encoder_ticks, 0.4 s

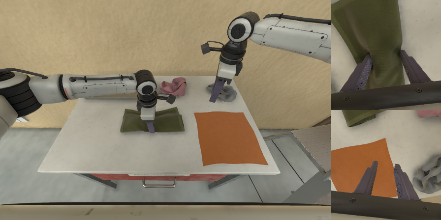R joints 96 37 -98 84 95 -86 -23, 529 -207 942, 1 0 -100, 94 -35 1, 39. L joints 79 21 -97 91 77 -78 -18, 465 61 818, 5 -1 -100, -100 0 -5, 67. Torso joints 369. Base. Head 0 52. Camera 144 0 1331, 62 0 -79, 0 -100 0
3145,2468,928,3008,3133,1074,1788,39,2949,2292,943,3087,2921,1161,1844,67,369,0,0,2048,2049,2639

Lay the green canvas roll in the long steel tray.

3145,2467,928,3005,3133,1073,1787,39,2945,2287,942,3071,2921,1163,1833,57,369,0,0,2048,2049,2640
